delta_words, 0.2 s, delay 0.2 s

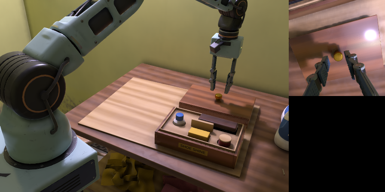R 275 480 898, 0 100 -1, -89 0 45, 39. Base. Camera 592, 0 50 86, 100 0 0

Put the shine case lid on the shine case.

R right 3 away 8 tipaway 0 close 1
